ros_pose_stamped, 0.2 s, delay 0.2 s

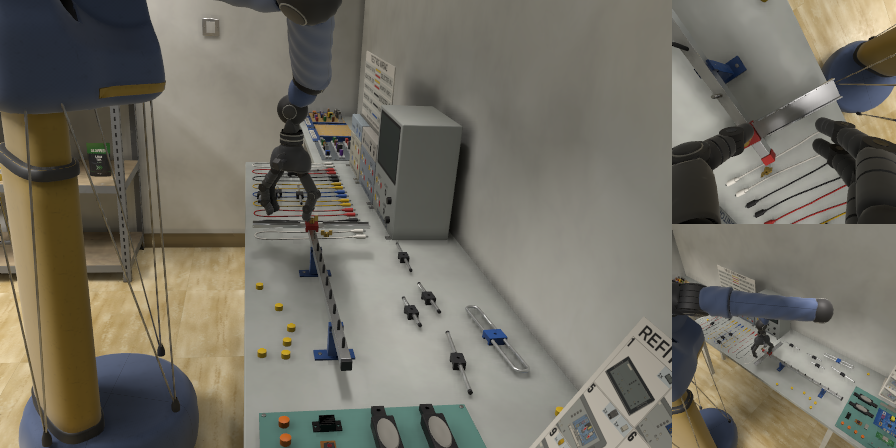R 331 -490 123, -1 0 -100, -36 93 0, 79, tips 0 -51 177, 15 50 178, -15 50 178. Base. Camera -605 -1659 676, 64 68 -37, 74 -67 6
pose: {position: {x: 0.3310, y: -0.4897, z: 0.1232}, orientation: {x: 0.185, y: -0.983, z: 0.001, w: 0.003}}
gripper: {position: 0.0794}
thumb: {thumb_x: 0.0000, thumb_y: -0.0515, thumb_z: 0.1766}
index: {index_x: 0.0152, index_y: 0.0504, index_z: 0.1780}
middle: {middle_x: -0.0152, middle_y: 0.0504, middle_z: 0.1780}
base: {forward: 0.0000, left: 0.0000, turn_left: 0.000}

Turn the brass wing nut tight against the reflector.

pose: {position: {x: 0.3343, y: -0.4793, z: 0.1236}, orientation: {x: 0.186, y: -0.983, z: 0.000, w: 0.003}}
gripper: {position: 0.0775}
thumb: {thumb_x: 0.0000, thumb_y: -0.0490, thumb_z: 0.1761}
index: {index_x: 0.0152, index_y: 0.0507, index_z: 0.1781}
middle: {middle_x: -0.0152, middle_y: 0.0503, middle_z: 0.1778}
base: {forward: 0.0001, left: -0.0001, turn_left: 0.000}
